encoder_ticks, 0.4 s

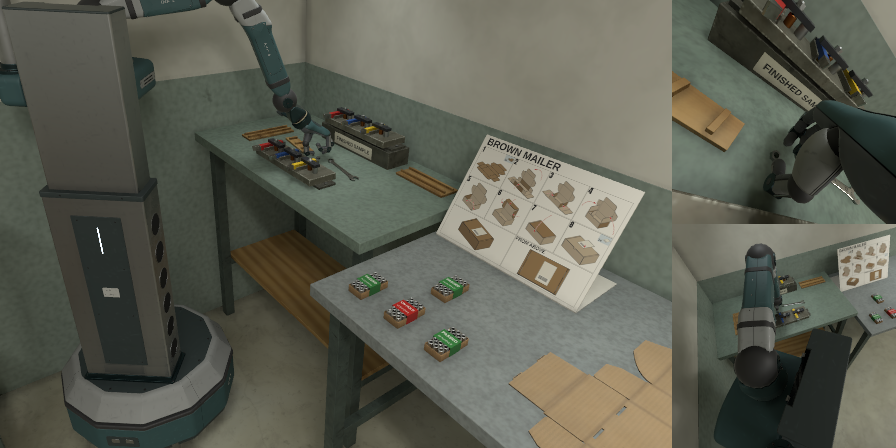R joints 68 70 90 -18 -2, 299 -561 861, -1 -4 -100, 40 -92 3, 13, tips 18 27 106, 17 67 107, 6 44 75. Torso joints 820. Base. Camera -1338 -636 1536, 87 0 -50, 3 -100 4
2825,2842,3069,1840,2023,13,18,27,106,17,67,107,6,44,75,820,0,0,2048

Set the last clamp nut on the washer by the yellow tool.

2824,2870,3049,1833,2023,13,17,26,107,17,67,107,6,44,75,820,0,0,2048
